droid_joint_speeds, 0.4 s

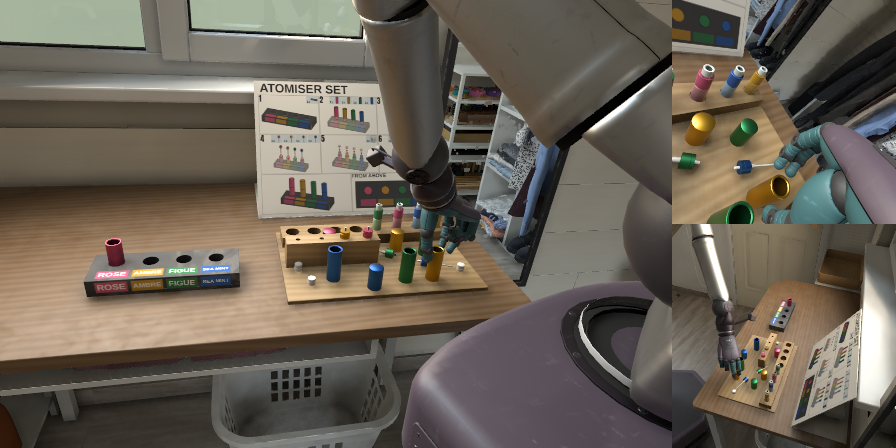R joints -23 55 -39 114 -45 10 120, 473 -175 70, 1 -4 -100, 26 -97 4, 38, tips 15 20 124, 24 73 126, 6 73 125, -10 40 66, -21 39 59. Torso joints 683. Camera -31 339 479, 76 -45 -47, -48 -87 7

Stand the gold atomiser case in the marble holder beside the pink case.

[-0.01, 0.02, 0.00, 0.00, 0.01, -0.01, 0.01, 0.63, 0.002, 0.009, 0.000, 0.000, -0.009, 0.001, 0.000, -0.008, 0.000, 0.000, 0.000, 0.000, 0.000, 0.000, 0.000, 0.000]
